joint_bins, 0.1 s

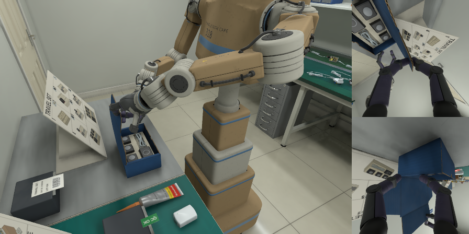R joints 18 11 -27 84 -32 -31 -69, 497 -50 935, 59 58 -56, -70 71 0, 40, tips 0 -28 146, 0 28 147. L joints 89 39 -105 81 -22 18 -55, 557 135 1101, 37 -72 -59, 83 -3 55, 0, tips 0 7 146, 0 -7 146. Torso joints 637. Base. Camera 632 741 1480, -35 -75 -56, -90 43 -1

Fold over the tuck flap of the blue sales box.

128 128 128 128 128 128 128 90 128 128 128 128 128 128 119 136 127 142 147 112 109 0 128 128 128 128 128 128 128 128 128 128
